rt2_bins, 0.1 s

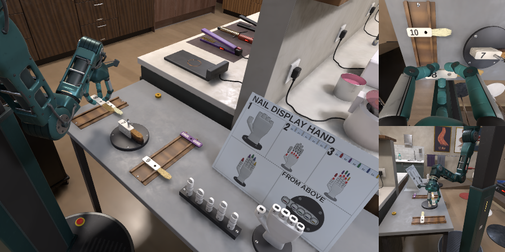R 62 375 118, 0 0 -100, 47 -88 0, 22, tips 0 -15 152, 13 7 153, -24 14 154. Base. Camera 495 -368 701, -8 75 -66, 98 17 8

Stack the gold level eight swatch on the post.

0 145 121 128 128 128 127 243 128 128 128 128 128 128 128 128 128 128 128 128
